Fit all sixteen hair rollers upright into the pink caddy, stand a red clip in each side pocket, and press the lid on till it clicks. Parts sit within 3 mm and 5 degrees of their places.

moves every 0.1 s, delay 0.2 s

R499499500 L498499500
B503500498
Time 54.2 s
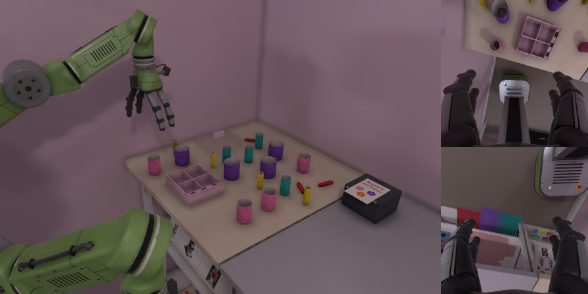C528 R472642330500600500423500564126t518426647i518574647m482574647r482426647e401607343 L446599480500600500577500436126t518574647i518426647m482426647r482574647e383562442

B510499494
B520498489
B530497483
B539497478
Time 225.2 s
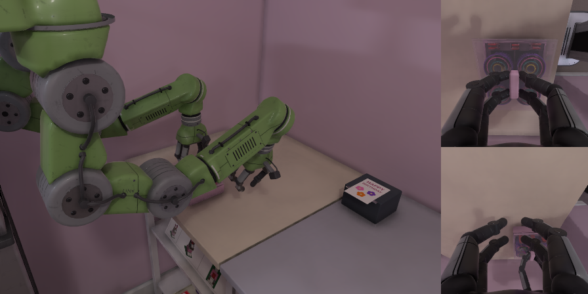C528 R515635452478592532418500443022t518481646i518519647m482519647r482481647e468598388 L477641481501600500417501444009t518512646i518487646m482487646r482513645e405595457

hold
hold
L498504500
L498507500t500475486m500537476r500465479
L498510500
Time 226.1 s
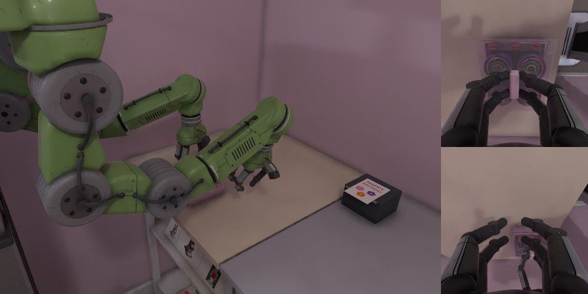C528 R515635451478592532418500443022t518481646i518519647m482519647r482481647e469598389 L477641480502600500417501444009t519512646i518487646m482487646r482513645e405595457

L498507500
Re500499500 L498501500e501506500
L498496500
L499495500
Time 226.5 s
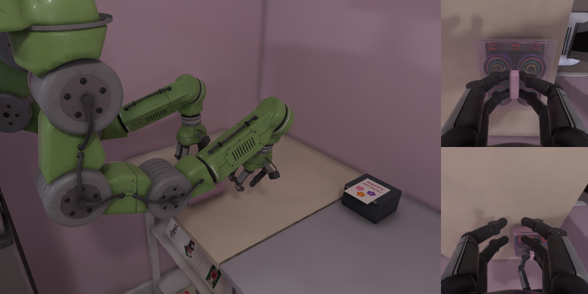C528 R515635451478592532418500443022t518481646i518519647m482519647r482481647e469598388 L477641480501600500417501444009t519512645i518487646m482487646r482512645e405597457

hold
hold
hold
hold
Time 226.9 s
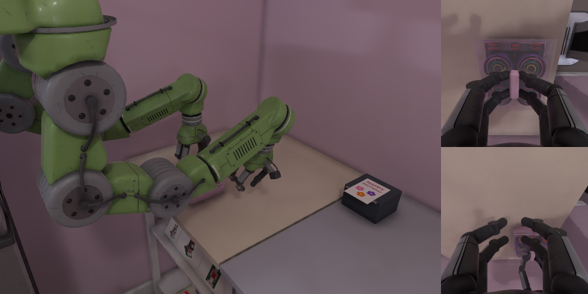C528 R515636452478592532418500443022t518481646i518519647m482519647r482481647e468598388 L477641481500600500417500444009t519512645i518487646m482487646r482513646e405597457

L499497500
hold
hold
hold
L499499499
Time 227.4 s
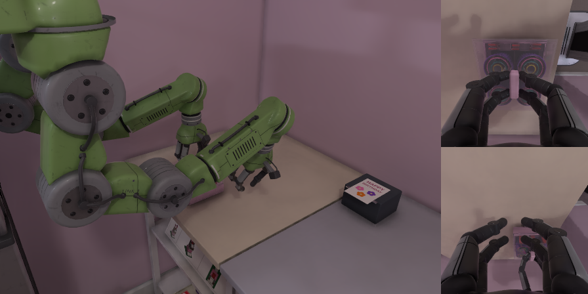C528 R515636452478592532418500443022t518481646i518519647m482519647r482481647e468598388 L476640481500600500417500444009t519512645i518487646m482487646r482513645e405597457

L499501499
L499501499
L500500500
hold
hold
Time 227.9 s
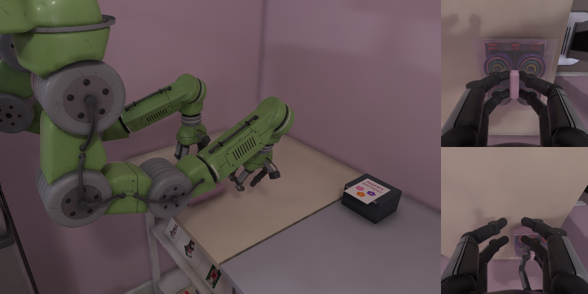C528 R515635452478592532418500443022t518481646i518519647m482519647r482481647e468598388 L476641481501600500417501444009t519512645i518487646m482487646r482513646e405598457

hold
L499500499t500486494i500520491m500520491r500480491
Lt500499500i500501500m500501500r500499500
Lt500501500i500499500m500499500r500501500
Lt500501500i500499500m500499500r500501500
Lt500502499i500499499m500499499r500501499
Li500498500m500498500r500502500
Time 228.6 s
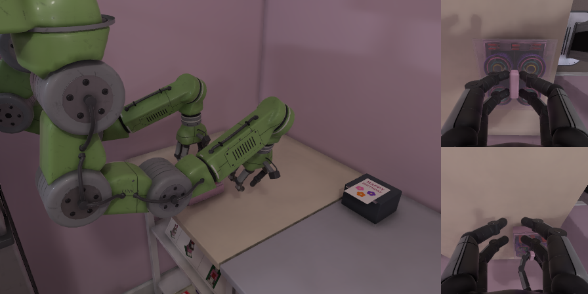C528 R515635452478592532418500443022t518481646i518519647m482519647r482481647e468598388 L477641481501600500417501444014t519514646i518484646m482485646r482515646e405598457

Lt500509500i500492500m500491500r500509500
Li500490501m500490501r500511501
Li500490501m500489501r500511501
Li500492501m500492501r500509501
L499496500i500494500m500494500
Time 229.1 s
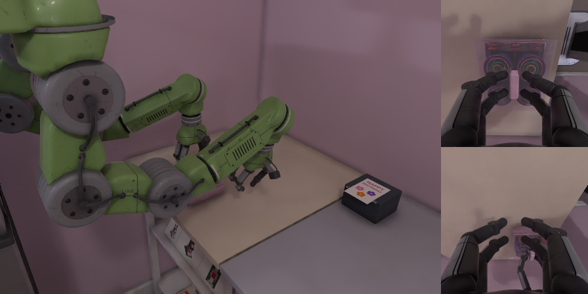C528 R515635452478592532418500443022t518481646i518519647m482519647r482481647e468598388 L477641481501600500417501444029t519523646i518478646m482478646r482522646e405598457

L499488500500500499500
L498474500502500493500i500501500m500501500r500499500
L496460499505500485500i500504500m500504500r500496500
L495455498507500480500
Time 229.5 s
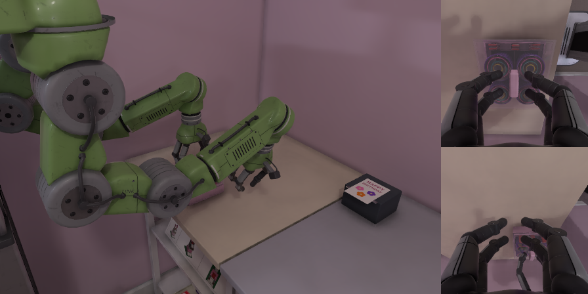C528 R515636452478592532418500443022t518481646i518519647m482519647r482481647e468598388 L477638481502600500417502444036t519524646i518471647m482471646r482529647e404596457

L496460498506500481500i500503500r500497500
L497472499505500486500
L499485500503500492500
L500494500501500496500
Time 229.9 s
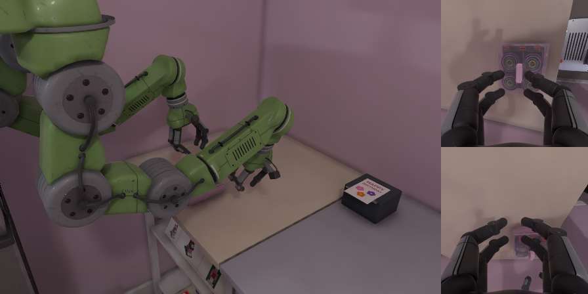C528 R515635451478592532418500443022t518481646i518519647m482519647r482481647e468598388 L476621480528596509421528445032t519524646i518476647m482475646r482525647e394598453

hold
hold
hold
hold
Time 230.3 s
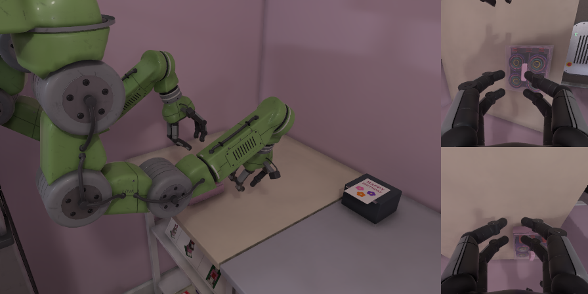C528 R515636452478592532418500443022t518481646i518519647m482519647r482481647e468598388 L476618481533594510423533445032t519524646i518476647m482476646r482524647e392598453

hold
hold
hold
hold
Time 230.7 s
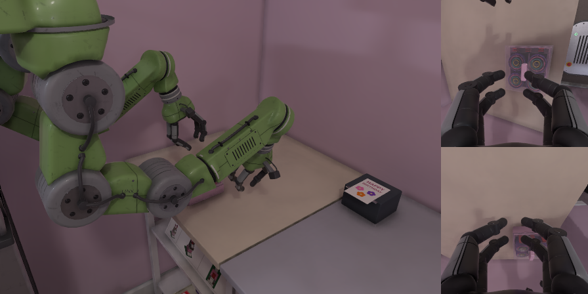C528 R515635452478592532418500443022t518481646i518519647m482519647r482481647e468598388 L476618481533594510423533445032t519524646i518476647m482476646r482524647e392598453

hold
hold
hold
hold
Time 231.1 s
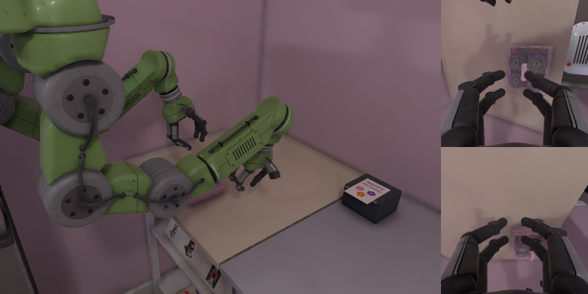C528 R515635452478592532418500443022t518481646i518519647m482519647r482481647e468598388 L476618481533594510423533445032t519524646i518476647m482476646r482524647e392598453

hold
hold
hold
hold
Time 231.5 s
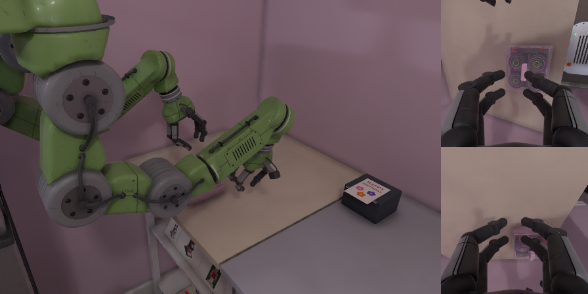C528 R515635452478592532418500443022t518481646i518519647m482519647r482481647e468598388 L476618481533594510423533445032t519524646i518476647m482476646r482524647e392598453

done
